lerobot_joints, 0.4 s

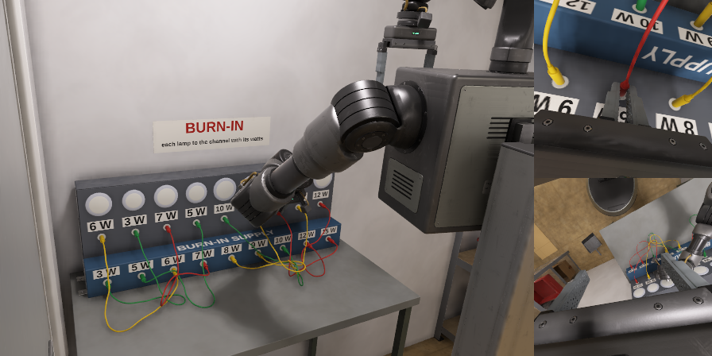R joints 153 -2 -98 103 -56 58 -150, 311 49 635, 0 0 -100, 0 100 0, 110. L joints 41 23 -41 83 -52 -70 101, 657 240 157, 56 14 -82, -24 97 1, 12. Torso joints 925. Base. Camera -602 600 712, 92 -23 -32, -23 -97 5
{"right_j1.pos": 153.5, "right_j2.pos": -2.2, "right_j3.pos": -97.6, "right_j4.pos": 103.1, "right_j5.pos": -56.1, "right_j6.pos": 58.2, "right_j7.pos": -150.2, "right_grip.pos": 100, "left_j1.pos": 40.6, "left_j2.pos": 23.4, "left_j3.pos": -41.4, "left_j4.pos": 82.6, "left_j5.pos": -51.8, "left_j6.pos": -69.9, "left_j7.pos": 101.5, "left_grip.pos": 11, "t1.pos": 924.6, "forward.pos": 0.0, "left.pos": 0.0, "turn_left.pos": 0.0}

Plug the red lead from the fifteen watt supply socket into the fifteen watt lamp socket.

{"right_j1.pos": 153.3, "right_j2.pos": -2.5, "right_j3.pos": -98.4, "right_j4.pos": 102.4, "right_j5.pos": -56.1, "right_j6.pos": 58.3, "right_j7.pos": -151.1, "right_grip.pos": 100, "left_j1.pos": 42.4, "left_j2.pos": 24.0, "left_j3.pos": -44.7, "left_j4.pos": 80.0, "left_j5.pos": -46.8, "left_j6.pos": -67.2, "left_j7.pos": 99.0, "left_grip.pos": 0, "t1.pos": 924.5, "forward.pos": -0.2, "left.pos": 0.0, "turn_left.pos": 0.0}
